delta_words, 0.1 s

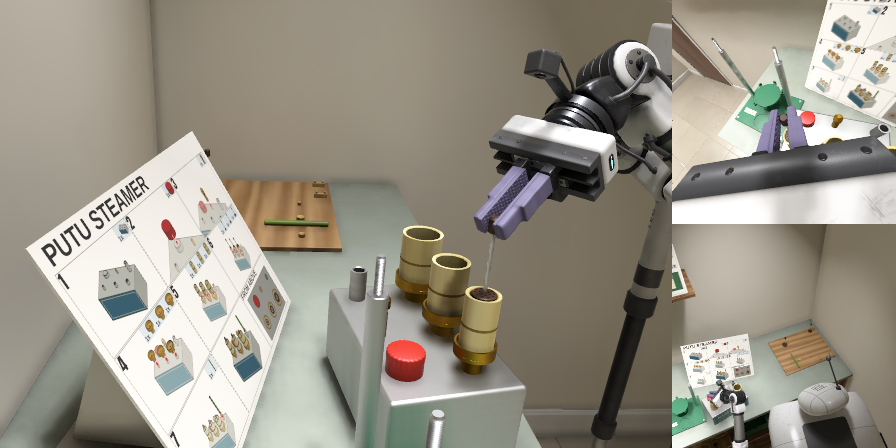R 163 201 538, -64 55 -54, -65 1 76, 12. Camera 473, 2 37 93, 100 -6 0

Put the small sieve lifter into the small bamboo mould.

R down 21 tipaway 0 close 12
